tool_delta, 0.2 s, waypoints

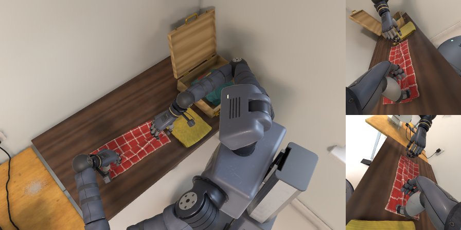R -2 1199 716, -1 100 1, -91 0 -42, 38, tips 15 20 124, 21 73 125, 4 73 125, -13 74 122, -28 76 109. L -216 1198 545, 0 100 0, -60 0 -80, 38, tips 15 -20 125, 21 -73 126, 4 -73 125, -12 -74 122, -27 -76 109. Base. Camera 1266, 3 82 57, 100 -4 0

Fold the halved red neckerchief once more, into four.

R503498503501501491499t500500500i500500500m500500500r500499500l500500500 L502501504500500509501t500500500i500500500m500500501r500500500l500499500
